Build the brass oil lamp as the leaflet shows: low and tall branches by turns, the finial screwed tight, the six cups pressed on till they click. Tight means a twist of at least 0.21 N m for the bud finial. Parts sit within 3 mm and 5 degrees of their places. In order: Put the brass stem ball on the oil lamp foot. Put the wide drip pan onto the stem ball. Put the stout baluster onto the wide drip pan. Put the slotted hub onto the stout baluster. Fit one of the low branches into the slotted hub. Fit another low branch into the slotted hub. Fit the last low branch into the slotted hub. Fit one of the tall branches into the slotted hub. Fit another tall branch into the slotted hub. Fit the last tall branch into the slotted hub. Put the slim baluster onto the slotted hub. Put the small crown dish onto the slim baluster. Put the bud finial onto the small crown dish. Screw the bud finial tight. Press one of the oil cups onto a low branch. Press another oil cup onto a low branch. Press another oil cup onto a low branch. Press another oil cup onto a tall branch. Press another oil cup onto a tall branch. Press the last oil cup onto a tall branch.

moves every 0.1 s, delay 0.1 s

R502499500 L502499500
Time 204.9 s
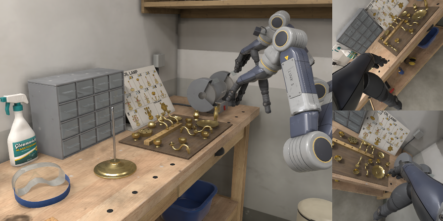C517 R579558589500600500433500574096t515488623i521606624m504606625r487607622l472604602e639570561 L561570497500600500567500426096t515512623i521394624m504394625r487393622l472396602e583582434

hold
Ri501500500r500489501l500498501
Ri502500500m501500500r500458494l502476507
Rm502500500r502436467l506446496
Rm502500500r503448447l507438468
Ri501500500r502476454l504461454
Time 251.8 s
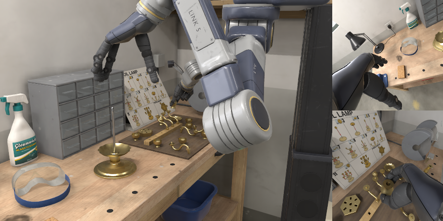C517 R498595605451587510518499598022t515529624i524565625m506566625r490543556l478542551e582543616 L475534424500600500596500473096t515512623i521394624m504394625r487393622l472396602e527547382

R472481453499483500500e464502502
R472481453499483500500e461502500
R472480453500483501500e458500498
R473480452500483501500e456499496
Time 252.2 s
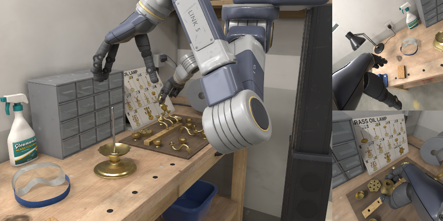C517 R485587584450587497492500600022t515529624i524565625m506566625r490543556l478542551e564544616 L475535424500600500596500473096t515512623i521394624m504394625r487393622l472396602e527547382

R472481452500483500500e455498493
R472481453500483500500e455497489
R472481453500484500500e455495486
R472481453500484500500e456493484
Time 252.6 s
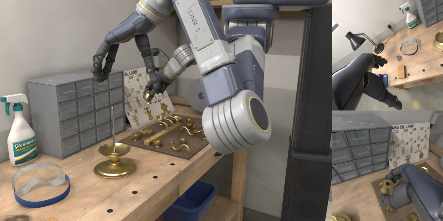C517 R473579562453587485468500595022t515529624i524565625m506566625r490543556l478542551e544543611 L475535424500600500596500473096t515512623i521394624m504394625r487393622l472396602e527547382

R472481453499485501500e458491481
R472481453499485501500e461490479
R472481452500486501500e461489476
R472481453500487501500e463488474
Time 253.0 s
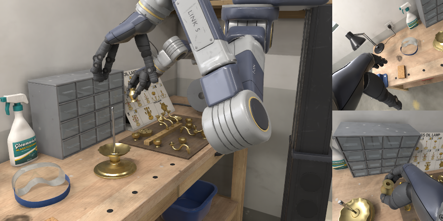C517 R460571540458587474447500585022t515529624i524565625m506566625r490543556l478542551e526539601 L475535424500600500596500473096t515512623i521394624m504394625r487393622l472396602e527547382

R473482455499488500500e468488474
R476485459499489500500e473489475
R483494471500492501500e483494483
R491503484500495501500
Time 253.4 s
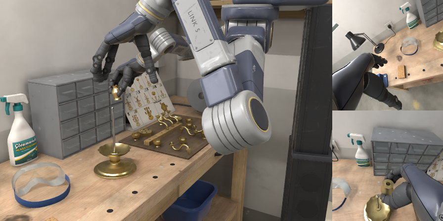C517 R449566522463587468435500576022t515529624i524565625m506566625r490543556l478542551e514534590 L475535424500600500596500473096t515512623i521394624m504394625r487393622l472396602e527547382

R497507495
R501507500
R502504502
hold
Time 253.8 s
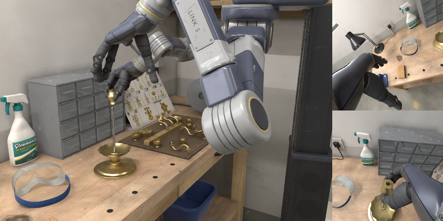C517 R448569520463587467433500574022t515529624i524565625m506566625r490543556l478542551e514536589 L475535424500600500596500473096t515512623i521394624m504394625r487393622l472396602e527547382

hold
hold
hold
hold
R503498502
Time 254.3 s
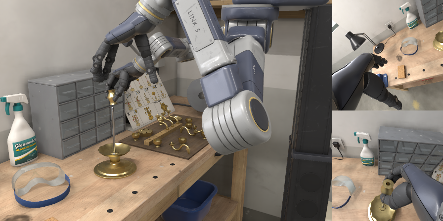C517 R448569520463587467433500574022t515529624i524565625m506566625r490543556l478542551e514536589 L475535424500600500596500473096t515512623i521394624m504394625r487393622l472396602e527547382

hold
R502499502
hold
Rt501520494i498489497m500487495
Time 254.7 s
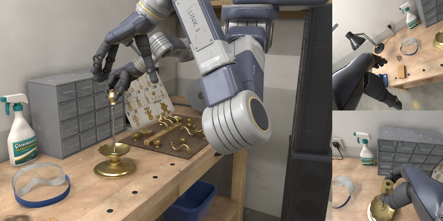C517 R449569521463587467433500574022t515529624i524565625m506566625r490543556l478542551e514536589 L475535424500600500596500473096t515512623i521394624m504394625r487393622l472396602e527547382

hold
R502499500502500502500
R502500499504500505500
R502502498506500507500
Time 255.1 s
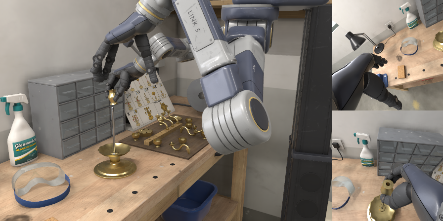C517 R448569521460586469433495574022t515528624i524564625m506566625r490543556l478542551e514536589 L475535424500600500596500473096t515512623i521394624m504394625r487393622l472396602e527547382

R502503498507500507500
R502502498505500506500
hold
hold
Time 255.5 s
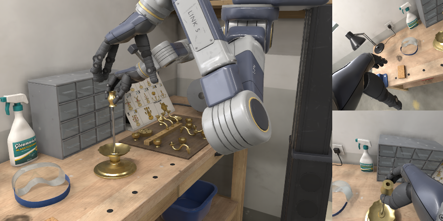C517 R448570520453585475434485574022t515528624i524564625m506566625r490543556l478542551e513536587 L475535424500600500596500473096t515512623i521394624m504394625r487393622l472396602e527547382

R501499501
hold
hold
hold
R502500501e499496501
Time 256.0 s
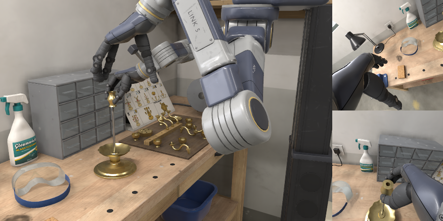C517 R448570520453585475434485574022t515528624i524564625m506566625r490543556l478542551e512536587 L475535424500600500596500473096t515512623i521394624m504394625r487393622l472396602e527547382

R502502501499500500500
R501503502
R501503502499500500500
R502503501
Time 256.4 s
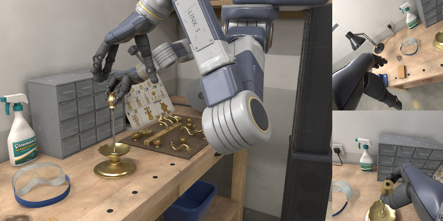C517 R448572520453585475434486574022t515528624i524564625m506566625r490543556l478542551e513536587 L475535424500600500596500473096t515512623i521394624m504394625r487393622l472396602e527547382

R502503501
R501502501t503521494i498490497
hold
hold
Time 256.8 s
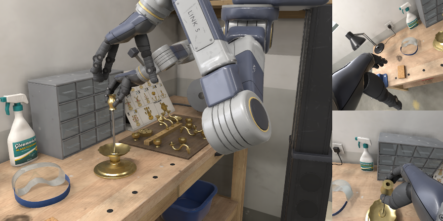C517 R448573520453585474434486574022t515528624i524564625m506566625r490543556l478542551e513537587 L475535424500600500596500473096t515512623i521394624m504394625r487393622l472396602e527547382

hold
R502509501
R502520501
R502528501e505512499
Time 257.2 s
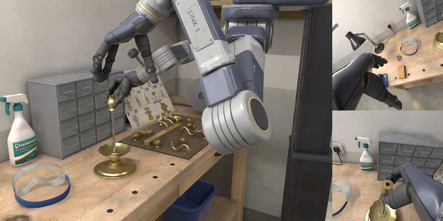C517 R448576520453585474434486574022t515528624i524564625m506565625r490543556l478542551e514540587 L475535424500600500596500473096t515512623i521394624m504394625r487393622l472396602e527547382

R502532501e505512498
R502536500e505514497
R502537500e505515496
R502536500e506516495
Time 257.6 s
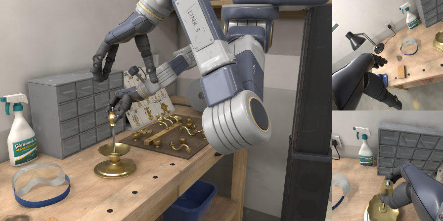C517 R448592520453585474434486574022t515528624i524564625m506565625r490543556l478542551e516546586 L475535424500600500596500473096t515512623i521394624m504394625r487393622l472396602e527547382

R502535501e506515494
R502535501e505513494
R502533501e504512493
R502524501e503509495
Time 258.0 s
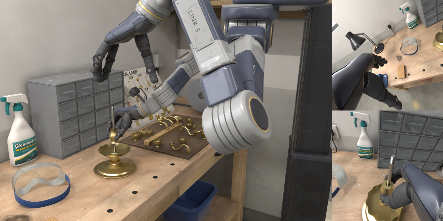C517 R448608520453585474434486574022t515528624i524564625m506565625r490543556l478542551e519552583 L475535424500600500596500473096t515512623i521394624m504394625r487393622l472396602e527547382

R502514501t501521493i498490497m501489495e502506496
R502506501e500502498
hold
hold
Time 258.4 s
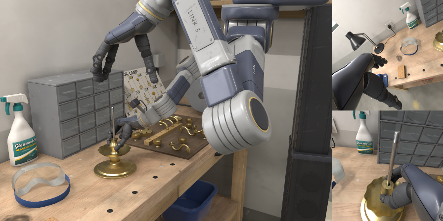C517 R448614520453584474434486574022t515528624i523564625m507565625r490543556l478542551e519553582 L475535424500600500596500473096t515512623i521394624m504394625r487393622l472396602e527547382

hold
R501501500t500516496i498492498m499492497
Rt500505499i499497499m500497499
Rt500499500i500501500m500501500
Rt500498500i500502500m501502500
Rt500497500i500503500m500503500
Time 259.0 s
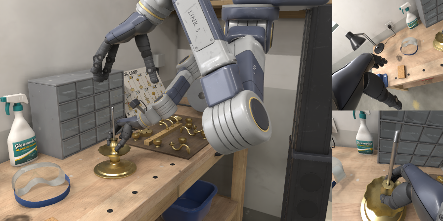C517 R448614520453585474434486574025t515526624i523566625m507567625r490543556l478542551e519553582 L475535424500600500596500473096t515512623i521394624m504394625r487393622l472396602e527547382

R502498501t500496500i500504500m500504500
R505493503t500490500i500511500m500510500r500498504l500499503
R508486505m500508500r500499504
R511480506t500494500i500507500m499506500r500498507l501498506
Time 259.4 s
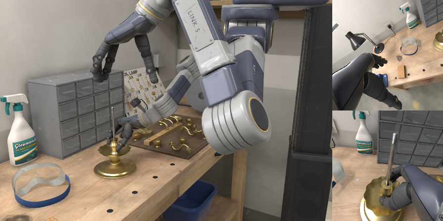C517 R450611521453585474434486574042t515518624i523576625m507576625r490541559l478541553e520553584 L475535424500600500596500473096t515512623i521394624m504394625r487393622l472396602e527547382

R513478507i500502500l500499503
R511482506r500500504e502492511
R508488504r500500502l500500502
R504494502r500500502
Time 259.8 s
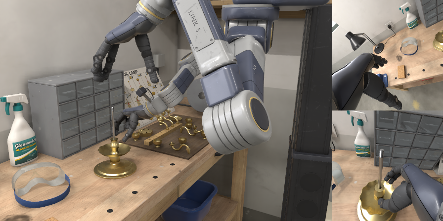C517 R454604523453585474434486574046t515516624i523578625m506578625r490541564l478540556e521550588 L475535424500600500596500473096t515512623i521394624m504394625r487393622l472396602e527547382

Rr500500502
Rr500500502l501500502
R501499501
hold
Re511515499
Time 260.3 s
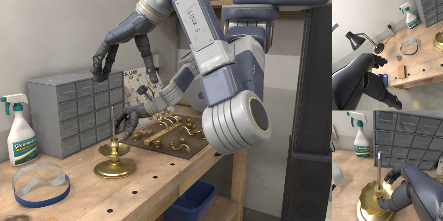C517 R454603523453585474434486574046t515516624i523578625m506578625r490541566l479539559e521550588 L475535424500600500596500473096t515512623i521394624m504394625r487393622l472396602e527547382

Re523530497
Re528534493
Re528533490
R501500500500500501500e528532486
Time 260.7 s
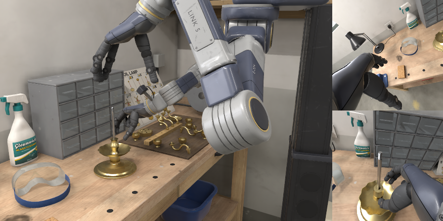C517 R454603523453585474434486574046t515516624i523578625m506578625r490541566l479539559e532564586 L475535424500600500596500473096t515512623i521394624m504394625r487393622l472396602e527547382

R501500500e528530483
Re528527481
Re527525478
Re526523476
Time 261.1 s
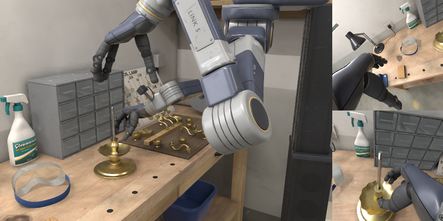C517 R454603523453585474434486574046t515516624i523578625m506578625r490541566l479539559e544576577 L475535424500600500596500473096t515512623i521394624m504394625r487393622l472396602e527547382

Re524520474
Re523516474
Re520513475
Re513508483
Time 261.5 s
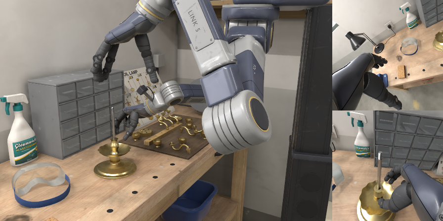C517 R454603523453585474434486574046t515516624i523578625m506578625r490541566l479539559e554583566 L475535424500600500596500473096t515512623i521394624m504394625r487393622l472396602e527547382

hold
R501499501
hold
hold
R502499508500498500500t500496500i500503500m500503500
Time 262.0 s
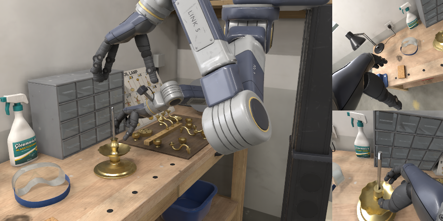C517 R454603523453584474434486574046t515516624i523578625m506578625r490541566l479539559e556584565 L475535424500600500596500473096t515512623i521394624m504394625r487393622l472396602e527547382

R504499518500496499500t500488500i500512500m500512500
R506503532500493497500t500483500i500516500m500516500
R506507543500490496500
R507510552501487496500e529503495
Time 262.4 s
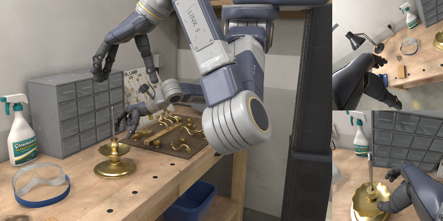C517 R455605533458586471428488568072t515504625i524591625m506590625r490541566l479539559e567586563 L475535424500600500596500473096t515512623i521394624m504394625r487393622l472396602e527547382

R508510557502485496500t500498500e520500503
R509511560502484495500e511496519
R510511560503483494500e505490538
R510511560503482495500e502483549
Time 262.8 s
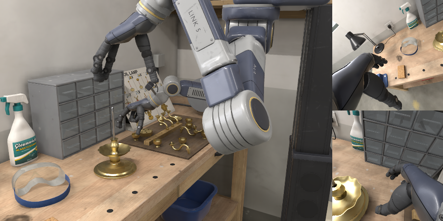C517 R458610558472589465414492550080t515499625i523594625m506594625r490541566l479539559e572584571 L475535424500600500596500473096t515512623i521394624m504394625r487393622l472396602e527547382

R511512559503482495500e501478552
R512512558503483495500
R512511557503485496500
R512509556502488497500
